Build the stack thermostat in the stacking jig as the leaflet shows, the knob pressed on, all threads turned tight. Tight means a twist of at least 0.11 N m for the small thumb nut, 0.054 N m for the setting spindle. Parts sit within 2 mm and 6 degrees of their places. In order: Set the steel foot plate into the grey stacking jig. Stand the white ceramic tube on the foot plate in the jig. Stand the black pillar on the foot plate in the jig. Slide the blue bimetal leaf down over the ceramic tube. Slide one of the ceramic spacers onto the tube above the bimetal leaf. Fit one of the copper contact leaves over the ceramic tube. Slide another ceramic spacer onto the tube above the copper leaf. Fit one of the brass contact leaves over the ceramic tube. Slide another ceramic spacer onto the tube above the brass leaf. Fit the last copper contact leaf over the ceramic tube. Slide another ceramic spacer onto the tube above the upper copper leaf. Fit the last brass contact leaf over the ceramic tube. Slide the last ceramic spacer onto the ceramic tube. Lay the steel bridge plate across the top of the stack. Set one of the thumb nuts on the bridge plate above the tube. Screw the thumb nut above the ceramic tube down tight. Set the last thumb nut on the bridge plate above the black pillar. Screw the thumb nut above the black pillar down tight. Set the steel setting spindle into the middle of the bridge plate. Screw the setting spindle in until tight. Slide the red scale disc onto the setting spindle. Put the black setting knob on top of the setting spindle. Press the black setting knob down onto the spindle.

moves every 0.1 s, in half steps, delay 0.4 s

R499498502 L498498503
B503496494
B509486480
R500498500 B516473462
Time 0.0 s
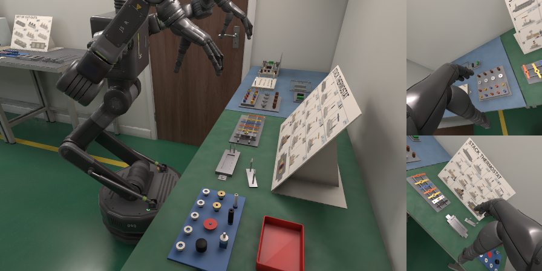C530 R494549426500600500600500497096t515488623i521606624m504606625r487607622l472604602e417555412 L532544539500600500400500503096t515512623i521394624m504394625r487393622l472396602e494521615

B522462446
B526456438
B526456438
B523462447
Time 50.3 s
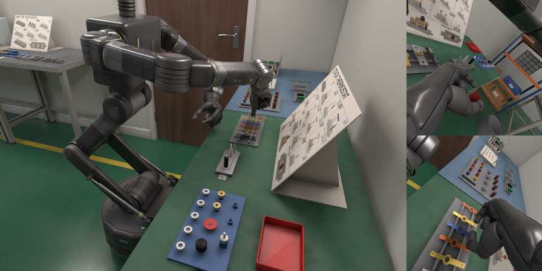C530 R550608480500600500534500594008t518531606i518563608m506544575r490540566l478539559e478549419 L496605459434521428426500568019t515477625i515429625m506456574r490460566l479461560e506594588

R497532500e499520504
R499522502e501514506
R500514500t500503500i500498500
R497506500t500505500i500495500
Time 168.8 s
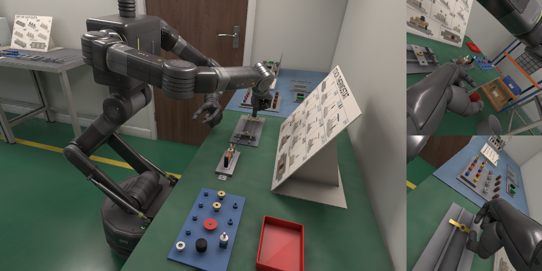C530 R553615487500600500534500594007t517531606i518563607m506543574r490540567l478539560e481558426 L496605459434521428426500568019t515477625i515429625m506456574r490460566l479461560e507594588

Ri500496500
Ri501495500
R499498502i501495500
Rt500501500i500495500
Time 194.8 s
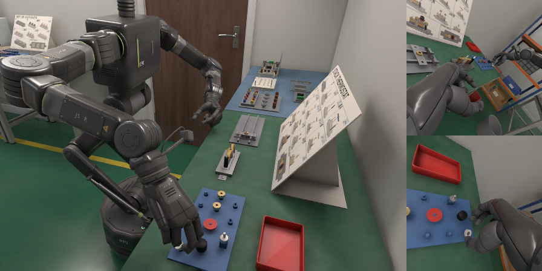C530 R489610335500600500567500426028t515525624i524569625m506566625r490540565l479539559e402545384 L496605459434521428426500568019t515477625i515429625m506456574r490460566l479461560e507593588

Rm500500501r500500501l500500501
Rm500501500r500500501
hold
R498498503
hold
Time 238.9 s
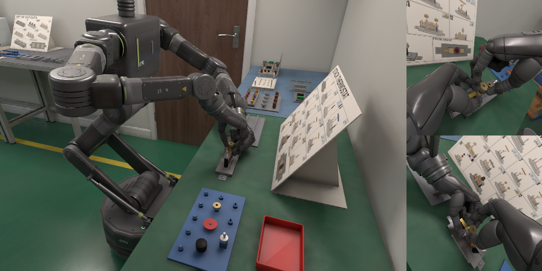C530 R521606421499600500600501510012t515532624i524557625m507560626r490540563l478539558e426551386 L522614421446547430421500561006t515468624i515439625m507456565r490458557l479459552e510582545

R499496502498572499500t500501500i500499500m500499500r500500501l500499501
Rt500499500i500501500m501501500
Rt500499500i500502500m501501500
Rt500498500i500502500m500502500
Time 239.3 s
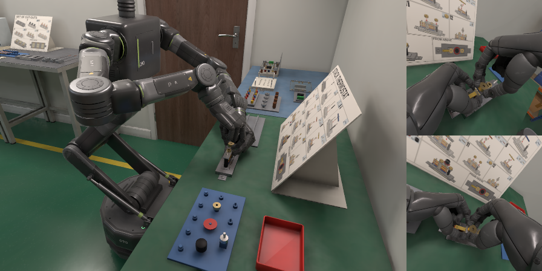C530 R522606421500600501577500436012t514532624i524557625m506561626r490540560l478540555e438559390 L522614421446547430421500561006t515468624i515439625m507456565r490458557l479459552e510582545

Rt500497500i500502500m500502500
Rt501496499i500506499m500504499r500500501l501500501
Rt501498500i499507499r500500502l500500502
Ri499505500r500500502l500500502
Rm499500500r500500502l500500502
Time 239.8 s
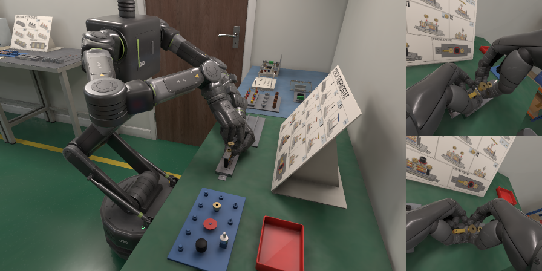C530 R521605420500600500567500426017t514530625i525560626m507563626r490540561l478539556e441560391 L522614421446547430421501561006t515468624i515439625m507456565r490458557l479459552e510582545

Rt500501500r500500502
Ri500499500l501500501
Rr500501501
hold
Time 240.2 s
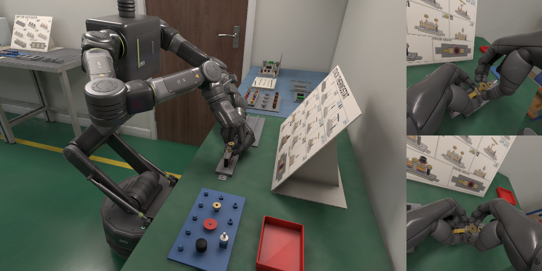C530 R521605420500600500567500426024t515527625i524567625m506566625r490540565l478539559e441560391 L522614421446547430421500561006t515468624i515439625m507456565r490458557l479459552e510582545

Rr500500501
hold
R500496503500474500500
R500492503500432500500
R497492500499400502500
R497492500500388500500
R498494503500392500500e444474482
R500496503501398498500 Li501506498
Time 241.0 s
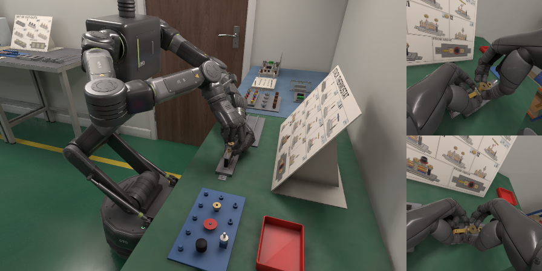C530 R522605421500600500574500433023t515528624i524566625m506566625r490540566l479539559e437559390 L522614421446547430421500561006t515468624i515439625m507456565r490458557l479459552e510582545

R500498503501404498500
R500500500501406498500
R500500500501406498500
R500500503501424498500t500505500i500495500m500495500
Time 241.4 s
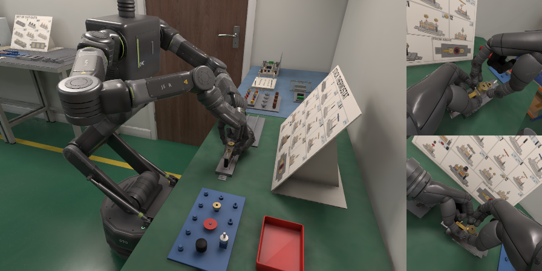C530 R521605421499600500600501497023t515528624i524566625m506566625r490540566l479539559e427555386 L522614421446547430421501561006t515468624i515439625m507456565r490458557l479459552e510582545

R499502504501456498500
Rt500505500i500495500m500495500
Rt500500499i500495500m500495500
R499500502500518500500i500495500m500495500
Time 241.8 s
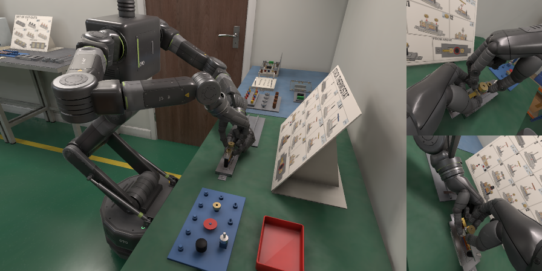C530 R522605420499600500584501555022t515528624i524565625m506566625r490540566l479539559e429556387 L522614421446547430421500561005t515468624i516439625m507456565r490458557l479459552e510582545

R499500502499550502500i500498500m500497500
R497500500499576502500t501507499i500499499m500499499r500500499e471484492
R498498503498588499500t501511498i499498499m500498498r500500497l500500498
R498498503498590499500e492518501
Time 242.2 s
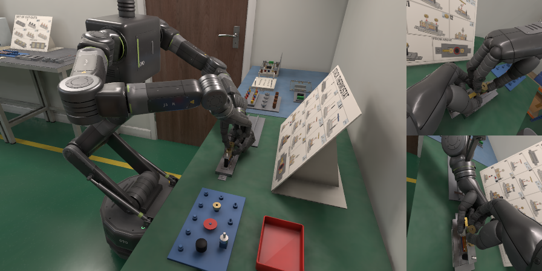C530 R522605420500600500577500564015t515530625i524559626m506559626r490540566l479539559e429556387 L522614421446547430421500561006t515468624i516439625m507456565r490458557l479459552e510582545

R499498504500594500500t501507499i499497499m500495498r500500497l501500497e513542509
R500498503500604500500r500500497
R502498501500612500500r500500497l501500498
R500498503500616500500m500494497r500500497l500500498
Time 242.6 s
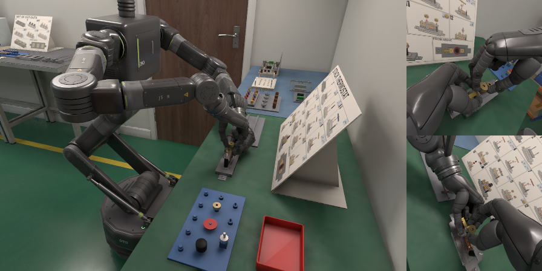C530 R521606420500600500598501522013t514532624i524559626m506560626r490540564l479539558e426555386 L522614421446547430421500561006t515468624i516439625m507456565r490458557l479459552e510582545

R499498502500602500500t501504499i500498499m500496498r500500499l500500499
R498496503498564499500t500501500i500499500m500499500r500500501l500500501
R498494503499510502500t500499500i500501500m500501500
R499492502499450502500t500499500i500502500m500502500
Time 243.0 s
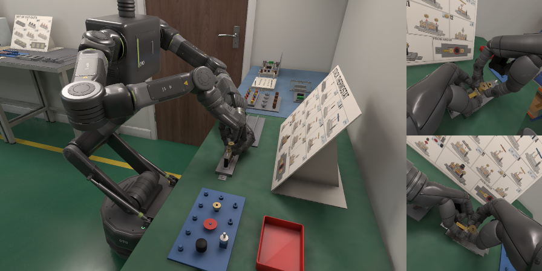C530 R522606420499600500590501456013t514532625i523559625m506560626r490540561l479539555e434563390 L522614421446547430421500561006t515468624i516439625m507456565r490458557l479459552e510582545

R499492502499408502500t500498500i500503500m500502500
R496494502500388500500t500497500i500503500m500502500e423468469
R498494503500384500500t500496500i500504500m500504500
R500494500501390498500t500498500i500504500r500500502l500500502e457470484
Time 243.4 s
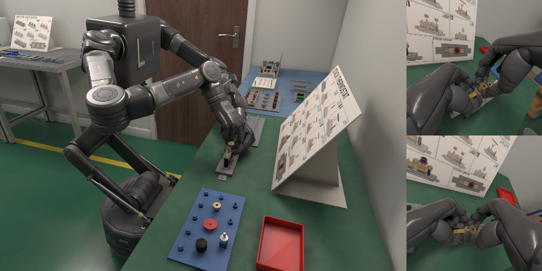C530 R522605421500600500572500430015t514531625i524559626m507562626r490539561l479539555e438564391 L522614421446547430421500561006t515468624i516440625m507456565r490458557l479459552e510582545

R502496501501398498500
R502498501501402498500t501501500r500501503
R500500503501406498500m500500499r500500502l500500502
R500500503501420498500t501507500i500495500m500493499r500501502l500500502
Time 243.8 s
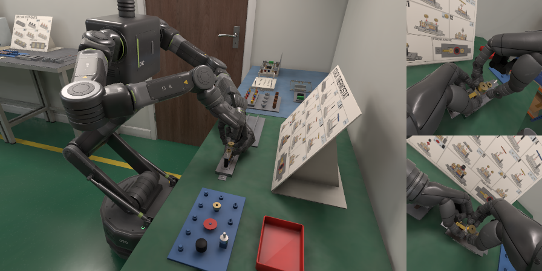C530 R521605421499600500600501493023t514527625i524564625m507565626r490539562l479539556e427559387 L522614421446547430421500561006t515468624i516440625m507456565r490458557l479459552e510582545

R499500502501452498500m500494500
R499500502t500506500i500494500m500495500
R499500502t500500499i500494500m499495500 Lt500492498i500504499
R500500503500516500500i500494500m499499500
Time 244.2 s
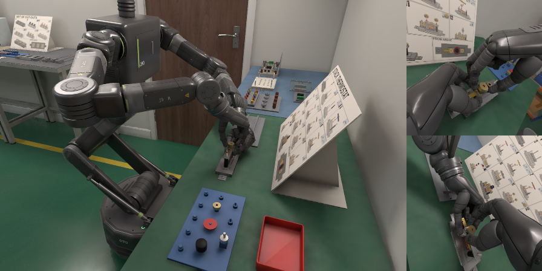C530 R521605420499600499585501553023t515528625i524565625m507566625r491540565l479539558e429559387 L522614421446547430421500561006t515468624i516440625m507456565r490458557l479459552e510582545

R499500502500548500500t500503499i500497499m500499499
R497500500500578500500t500509498i499499499m500498498
R496498502500592500500t501510498m500497499r499500497l500500497
R499498504500594500500i499498499m500496499e495520504
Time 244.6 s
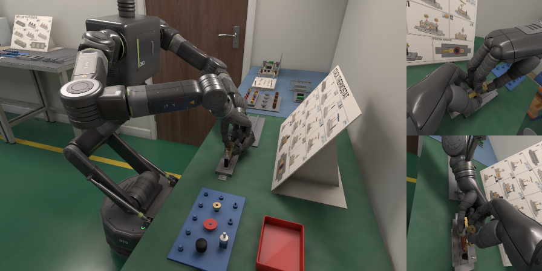C530 R522605420500600500577500564014t515530625i524558626m506560626r491541566l479539559e429559388 L522614421446547430421501561006t515468624i516439625m507456565r490458557l479459552e510582545

R500498503500596500500i499496499r500500497l501500497
R500498503500606500500m500494498r500500497l501501498
R500498503500614500500l501501498
R500498503500618500500t502508498r500500497l500500498
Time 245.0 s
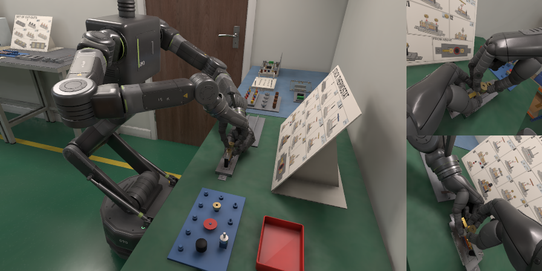C530 R521605420499600500598501521012t514533624i524559626m506561626r490541564l478539558e425559387 L522614421446547430421501561006t515468624i516439625m507456565r490458557l479459552e510582545

R500498503498600499500t501504499i500498499m500497499r500500499l500500499e575522532
R499498504497558500500t500501500i500500499m500500499r500500501l500500501
Rt500499500i500501500m500501500
R499498502t500499500i500502500m500502500
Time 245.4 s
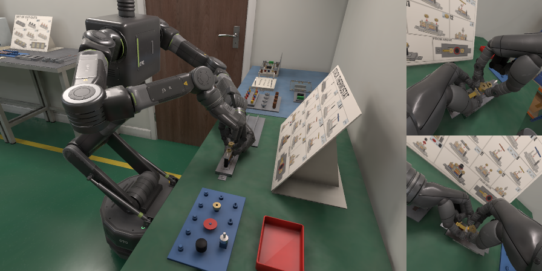C530 R521605420500600501589501454012t514533624i524558626m506560626r490540561l479540555e435565391 L522614421446547430421500561006t515468624i516439625m507456565r490458557l479459552e510582545

Rt501498500i500503500m500502500
R499498502t501497500i500503500m500503500
Rt501496500i499506500m500504500r500500502l500500501
Rt500498500m500502500l500500502
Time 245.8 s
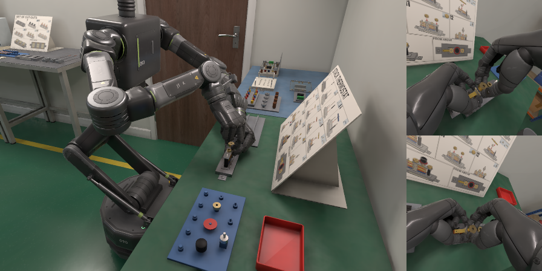C530 R522605421500600500567500426014t514532625i524559625m506562626r490540561l478540555e441566393 L522614421446547430421500561006t515468624i516439625m507456565r490458557l479459552e510582545

Rt500499500i500503500r500500502
Rr500500502l500500502
Rr500500502
Rr500500502
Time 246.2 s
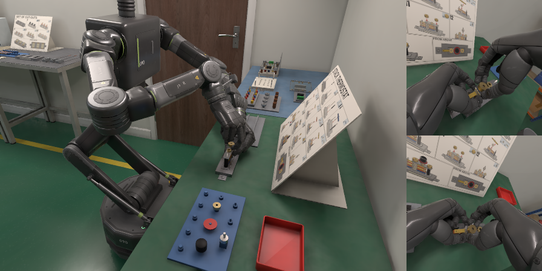C530 R522606421500600500567500426022t515528625i524565625m506566626r490540562l478540556e441566393 L522614421446547430421500561006t515468624i516439625m507456565r490458557l479459552e510582545

hold
Rl501499501
hold
R499498502500496500500
R499494502500462500500
R499492502502422501500
R497490500500394500500
R497492500501384498500
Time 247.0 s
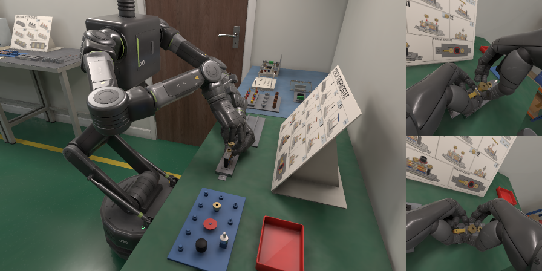C530 R522606421500600500567500426024t515528624i524566625m506566626r490540566l479539559e441566393 L522614421446547430421500561006t515468624i516439625m507456565r490458557l479459552e510582545

R499494502501388498500e448466480
R502496501501396498500
R502496501501400498500
R500500503501402498500
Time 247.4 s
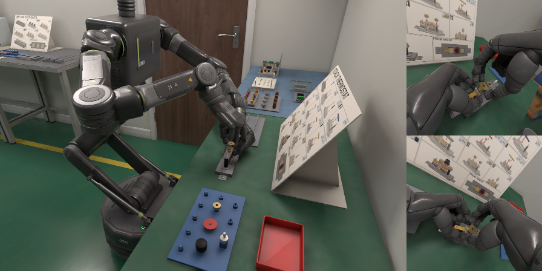C530 R521605420499600500595501468024t515528624i524566625m507566626r490540566l479539559e429562388 L522614421446547430421500561006t515468624i516439625m507456565r490458557l479459552e510582545

R500500503502410497500t500504500i500497500m500495500
R500502503501440498500t500506500i500495500m500494500
Ri500495500m500494499
Rt500500499i500495500m500494500
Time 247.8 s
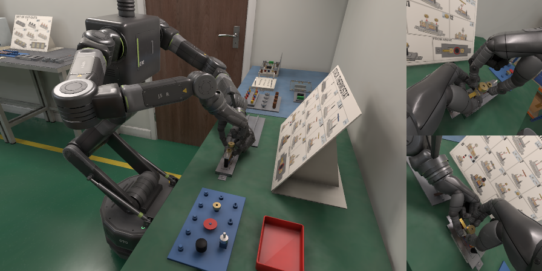C530 R521605420499600500594501535024t515528624i524566625m507566626r490540566l479539559e427559387 L522614421446547430421500561006t515468624i516439625m507456565r490458557l479459552e510582545

R498498503498508499500t500499500i500495500m500494500
R499500502500538500500i500494500m500500499
R497500500500572500500i500494500
R496500502500592500500t501506498i499498499m499495498
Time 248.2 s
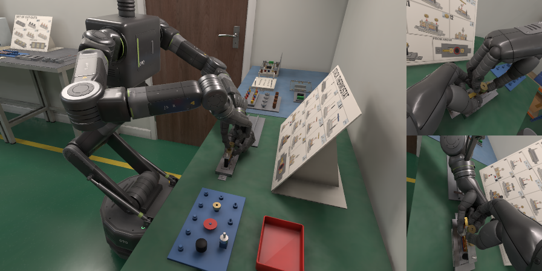C530 R522605420499600500577500564015t515531625i524561625m507560626r490540566l479539559e430561388 L522614421446547430421500561006t515468624i516439625m507456565r490458557l479459552e510582545

R498498503498598499500t501510497i498498498m499492498r500500497l500500498
R499498502500600500500t501508498
R500498503500608500500i499497499m500493498r500500497l501500497
R499498502500614500500r500500497
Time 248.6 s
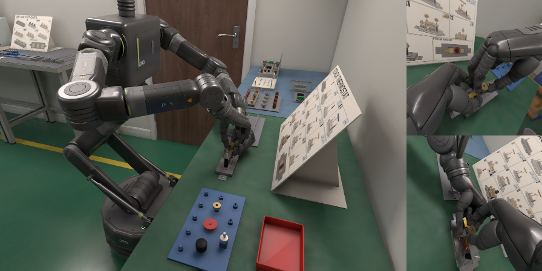C530 R522606420499600500592501539014t514529625i525557626m507560625r490540566l479539559e426560387 L522614421446547430421500561006t515468624i516439625m507456565r490458557l479459552e510582545

R500498503500618500500r500500497l501501498
R499498502500602500500t500504499i500498499m500496498r500500499l500500499
R498498503499564502500t500501500i500501500m499498499r500500501l500500501
R496496502499510502500t501499500i500502500m499499499r500500502
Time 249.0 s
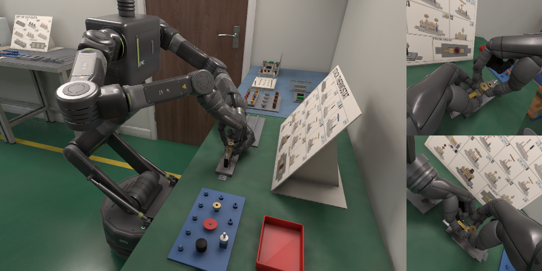C530 R521606420499600500598501482012t515531624i523558625m506559626r490540563l479539557e428561388 L522614421446547430421500561006t515468624i516439625m507456565r490458557l479459552e510582545

R498494503499448502500t501498500i500503500m500500499e462480480
R497492500500406500500t501498500i500503500m500501499
R497492500500388500500t500497500i500503500m500502499
R499492502501386498500t500497500i500504500m500504500
